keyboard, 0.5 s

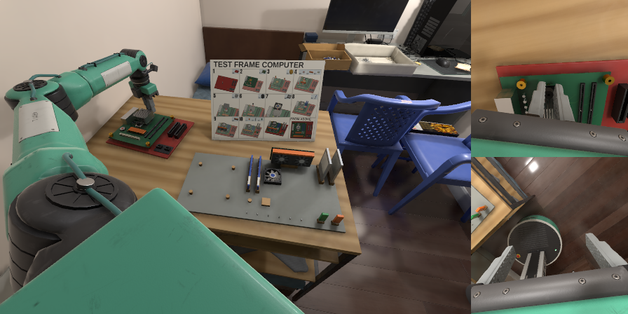R 430 290 65, 0 100 0, 77 0 -64, 110. L -371 516 765, 0 100 1, 85 0 -53, 14. Base. Head 40 47. Camera 574, 0 73 68, 100 0 0

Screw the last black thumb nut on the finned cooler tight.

L> d2 s1 e18 x4
